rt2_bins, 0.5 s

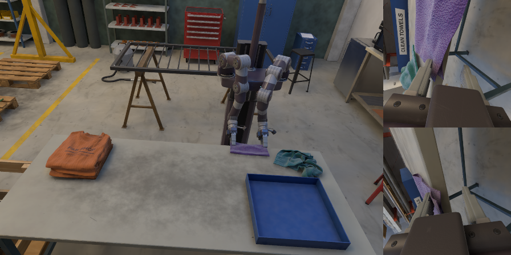R 390 -115 804, 88 0 -47, -47 1 -88, 54. L 390 105 804, 88 -1 -48, -48 0 -88, 54. Base. Camera 1800 -409 1952, -81 0 -58, -4 100 5

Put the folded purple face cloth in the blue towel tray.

0 131 128 141 127 129 128 180 132 128 141 128 128 128 183 128 128 128
